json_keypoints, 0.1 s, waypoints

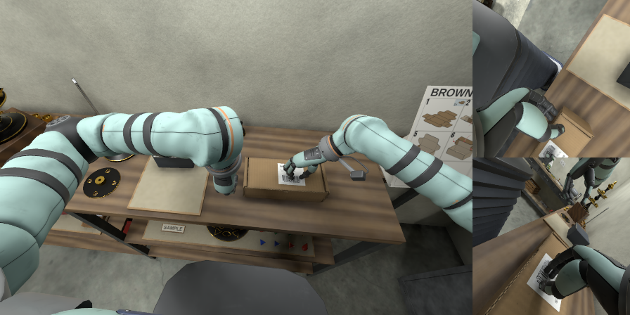R 417 -131 76, 0 1 -100, 1 100 1, 13, tips 13 27 104, 18 53 105, 4 52 105. L 352 47 176, 73 -16 -66, 67 0 74, 17, tips 13 -25 104, 18 -54 105, 4 -54 106. Base. Head 6 50. Camera 101 8 575, 59 7 -81, 10 -99 -1
{"right": {"points": [416.9, -131.8, 195.5, 417.0, -147.3, 75.4, 417.2, -114.1, 75.7], "thumb": [12.6, 26.9, 104.0], "index": [17.9, 53.0, 105.3], "middle": [3.9, 52.3, 104.9]}, "left": {"points": [264.9, 67.0, 255.5, 364.9, 47.2, 189.5, 339.9, 47.4, 162.0], "thumb": [13.2, -24.5, 104.4], "index": [17.6, -54.1, 105.1], "middle": [3.7, -54.5, 105.6]}, "base": [0.0, 0.0, 0.000], "head": [0.105, 0.872]}

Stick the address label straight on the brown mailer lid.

{"right": {"points": [417.4, -131.0, 212.9, 417.2, -146.3, 93.0, 417.6, -116.1, 92.9], "thumb": [13.6, 29.9, 103.0], "index": [17.9, 50.0, 104.3], "middle": [3.1, 51.7, 105.5]}, "left": {"points": [266.0, 65.3, 254.9, 366.6, 46.9, 189.3, 341.0, 46.6, 161.2], "thumb": [13.2, -24.6, 104.4], "index": [17.7, -55.5, 104.4], "middle": [3.7, -54.4, 105.7]}, "base": [0.5, 0.7, 0.000], "head": [0.099, 0.871]}
